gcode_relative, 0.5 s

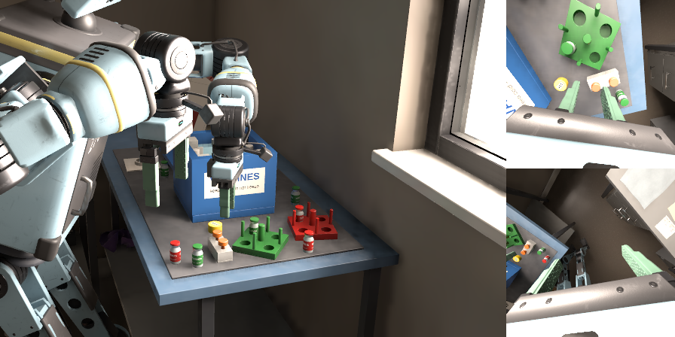R 302 -371 320, 0 0 -100, -25 -97 0, 110. L 382 5 108, 0 0 -100, -19 -98 0, 40. Base. Camera 442 -1310 715, 0 93 -36, 100 1 3

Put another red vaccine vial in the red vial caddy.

T2 G91 G1 X-87.6 Y-63.8 Z-16.7 A0.0 B0.0 C0.0 S39.7
